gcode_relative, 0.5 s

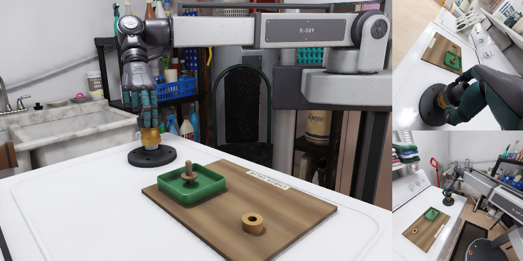R 438 -536 106, 0 -1 -100, 88 48 0, 66, tips 15 6 122, 24 88 123, 6 88 123, -8 31 78, -18 32 70. Camera 1085 -270 287, -93 -21 -30, -21 98 -4

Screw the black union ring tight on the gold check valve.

G91 G1 X-0.4 Y0.3 Z-0.1 A-0.1 B-0.1 C-0.7 S50.5
M100 (thumb) 0.0 9.6 0.0
M100 (index) 0.0 -7.6 -0.2
M100 (middle) 0.0 -10.1 0.0
